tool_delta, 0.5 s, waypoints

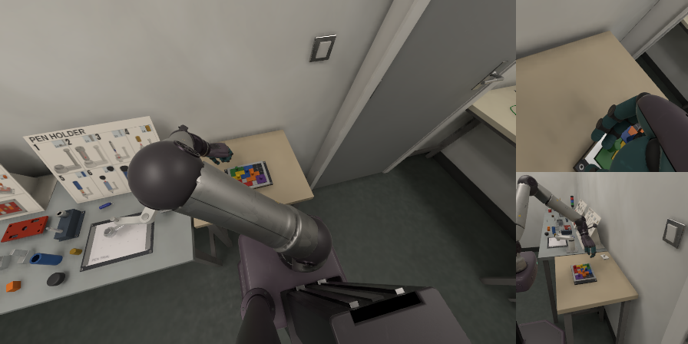R -162 636 451, 0 100 -1, 84 0 54, 25, tips 15 27 124, 24 67 125, 6 66 125, -10 41 64, -21 38 58. Camera 713, 0 85 52, 100 0 0

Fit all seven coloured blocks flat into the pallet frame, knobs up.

R625482516500501428499t500500500i500500501m500500500r500499502l500501502
